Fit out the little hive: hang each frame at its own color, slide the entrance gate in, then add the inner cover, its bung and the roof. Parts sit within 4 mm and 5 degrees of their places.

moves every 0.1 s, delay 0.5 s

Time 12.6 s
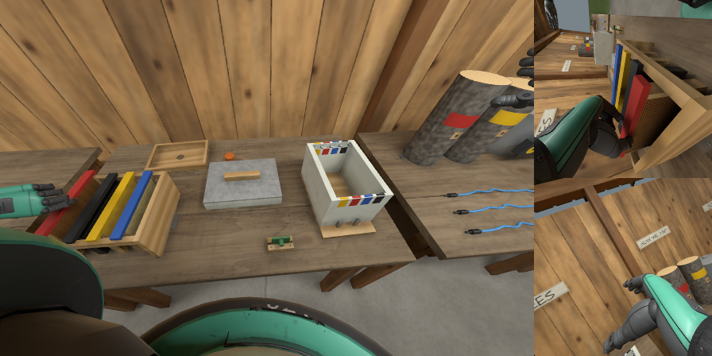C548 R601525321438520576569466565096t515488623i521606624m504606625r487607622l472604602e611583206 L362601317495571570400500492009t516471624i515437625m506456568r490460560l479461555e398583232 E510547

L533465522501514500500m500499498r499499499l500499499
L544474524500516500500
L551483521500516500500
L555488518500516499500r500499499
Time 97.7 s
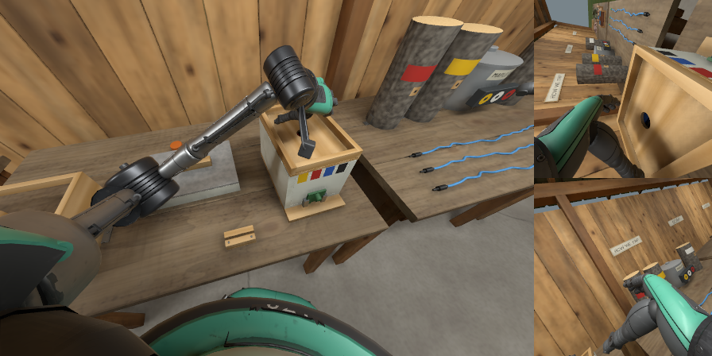C551 R600523316438520576569467565096t515488623i521606624m504606625r487607622l472604602e610581201 L526564349478573565405499469096t516521618i521386619m504385620r488385617l472387596e442570298 E510547

Lt500497502i497504503m500533499r499522503l500509505
Lt499494504i495507504m501557481r500559490l503538511
Lt499492505i495508504m502558463r502567465l506566492
Lt500493503m502535461r503547450l506561461
Lt501497501m501513475r502517462l504532456
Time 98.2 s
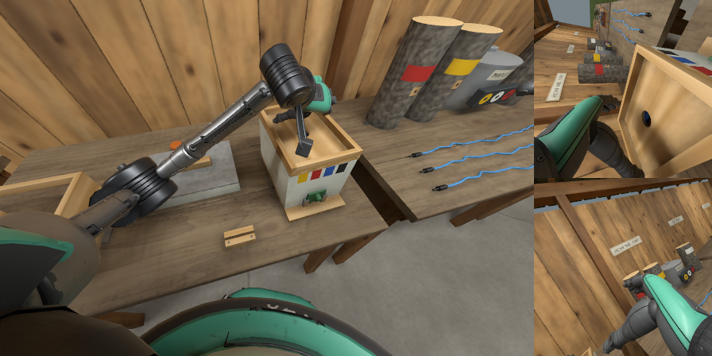C551 R600523316438520576569467565096t515488623i521606624m504606625r487607622l472604602e610581201 L526564349478573565405499469096t516521618i521386619m504385620r488385617l472387596e442570298 E510547

Ll501506474
Lm500501494l500500491
L499499501t500492502i500502501r500500497l501500496
L496494502t500486502i500508502
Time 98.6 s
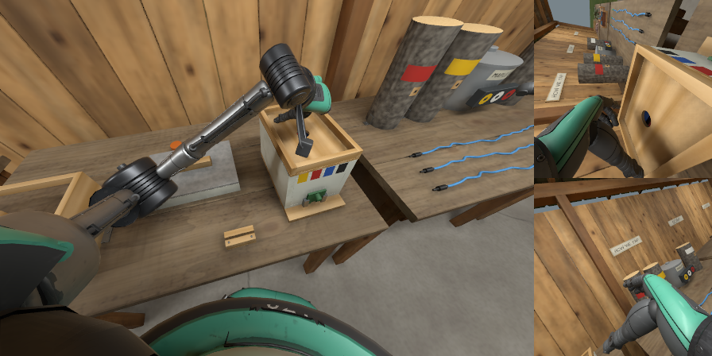C551 R600523316438520576569467565096t515488623i521606624m504606625r487607622l472604602e610581201 L526564349478573565405499469083t515516622i516392623m505443602r488443606l474429606e442570298 E510547

L491487503t500485500i500511502
L480482506t500488495i500511500
L469481509t500493494
L455489513t500496494i500502498
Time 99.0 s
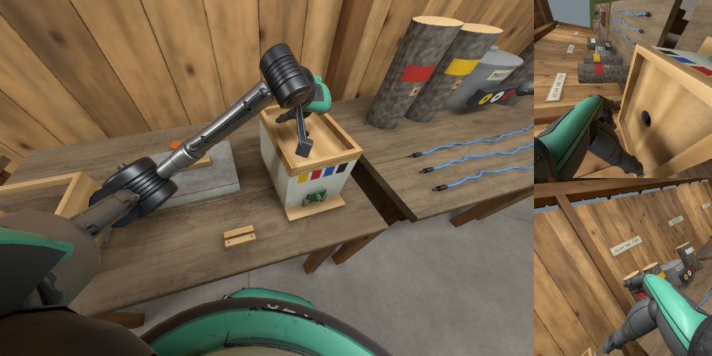C551 R600523316438520576569467565096t515488623i521606624m504606625r487607622l472604602e610581201 L526564349478573565405499469072t515512623i515395624m506456575r490460568l478462562e442570298 E510547

L445500516i500504494
L440510518t500493498i500507501m500500499l500500499
L439515519499500500500t499500499i500500497m500501500l500499500
L440519519498500499500t499497500i500502500
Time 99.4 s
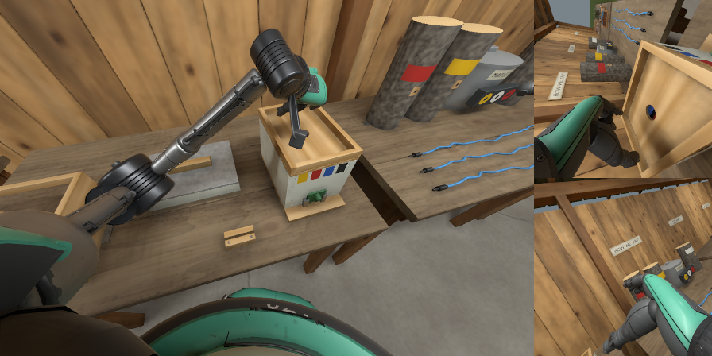C551 R600523316438520576569467565096t515488623i521606624m504606625r487607622l472604602e610581201 L522559351478573565405499469048t516496623i515408627m506456574r490460566l479461560e440568299 E510547

L441522518498500499500t500491499i501512498m500500498r500499498l500500498
L441524518498501500500t500503500i500499497m500500501r500499500l500501500
L441525518497501500500t501500500i500501500m500499500
L442526518497501499500t501493499i501506500m500500498r500500498l501499499
